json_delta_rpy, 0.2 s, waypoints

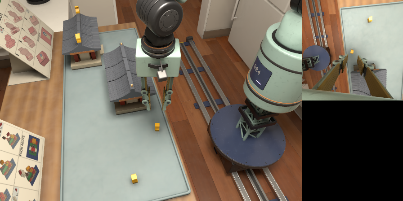R 686 166 163, 0 -1 -100, 97 -24 0, 42. Camera 820 652 771, -15 -63 -76, -97 23 0

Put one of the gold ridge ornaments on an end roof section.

{"arm": {"position": {"x": -5.3, "y": 7.5, "z": -49.0}, "rotation": {"roll": 0.7, "pitch": 0.1, "yaw": 0.1}}}
